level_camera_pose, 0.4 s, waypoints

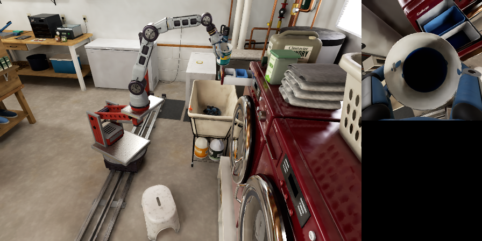R 306 450 1459, 55 84 -6, -51 28 -81, 88, tips 19 -50 146, 18 53 147, -18 51 147, -18 -50 146. Base. Camera 1785, 1 58 82, 100 -1 0
R576613615555584494449528419088t500500500i500500500m500500500r500500500 B500500500

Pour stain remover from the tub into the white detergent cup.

R564608614559581493470514406073t500536494i500441483m500443483r500555483
